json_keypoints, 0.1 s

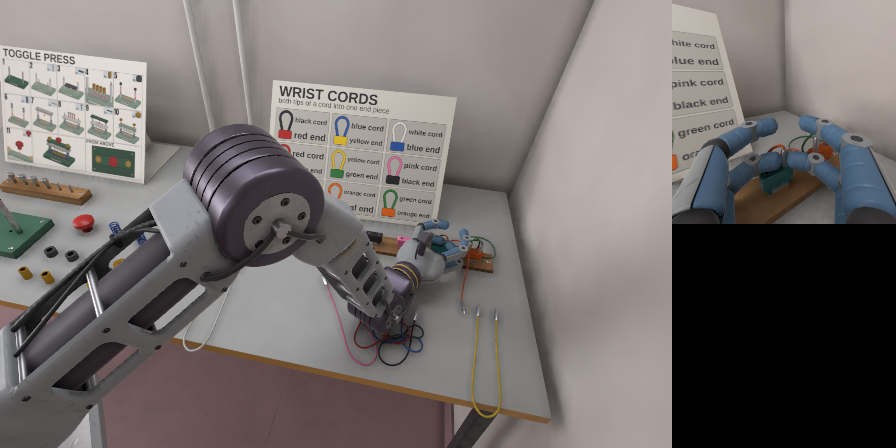R 1113 125 66, 95 31 0, 31 -95 0, 22, tips 18 -14 140, 18 24 146, -18 11 131, -18 -11 131. Camera 601 -259 622, 38 63 -67, 87 -49 3
{"arm": {"points": [999.3, 87.9, 66.2, 1106.9, 145.0, 65.6, 1119.8, 105.1, 65.7], "thumb": [18.4, -13.5, 140.4], "index": [18.4, 24.3, 146.4], "middle": [-18.4, 10.6, 131.2], "ring": [-18.4, -10.7, 131.2]}}

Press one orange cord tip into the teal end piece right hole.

{"arm": {"points": [988.1, 84.4, 69.0, 1092.6, 151.1, 68.5, 1111.8, 92.1, 68.6], "thumb": [18.4, -17.7, 133.3], "index": [18.4, 42.7, 147.5], "middle": [-18.4, 17.8, 130.7], "ring": [-18.4, -17.7, 130.7]}}
